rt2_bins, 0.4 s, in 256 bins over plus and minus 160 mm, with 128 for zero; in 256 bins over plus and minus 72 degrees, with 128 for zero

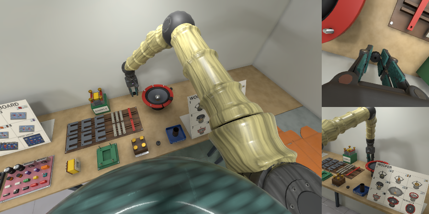R 894 -72 77, 1 0 -100, -3 100 0, 25. Base. Head -19 52. Camera 121 -25 848, 58 -20 -79, -33 -94 0

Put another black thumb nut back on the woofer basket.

0 123 119 185 128 128 143 216 128 128 128 128 128
